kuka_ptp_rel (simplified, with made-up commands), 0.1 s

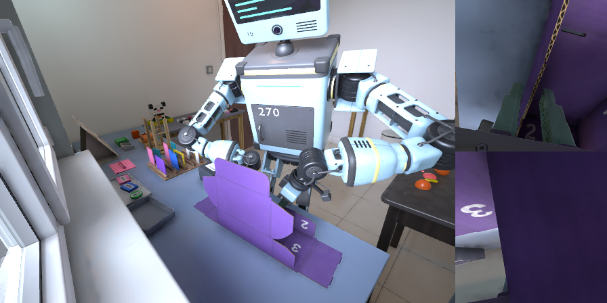R joints 70 23 -101 113 -10 -98 105, 443 -79 48, 83 -11 -55, 15 99 2, 2. L joints 84 46 -89 116 79 -61 -32, 376 107 76, -8 -41 -91, 99 -16 -1, 22. Torso joints 455. Base. Camera 944 280 552, -76 -51 -41, -53 85 -7

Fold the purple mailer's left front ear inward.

R: PTP_REL {A1 -0.01, A2 -0.06, A3 -0.01, A4 0.01, A5 -0.02, A6 -0.08, A7 -0.02}
R: GRIP(0.3)
L: PTP_REL {A1 -0.56, A2 3.74, A3 0.89, A4 1.05, A5 2.07, A6 0.36, A7 -0.01}
L: GRIP(1.7)
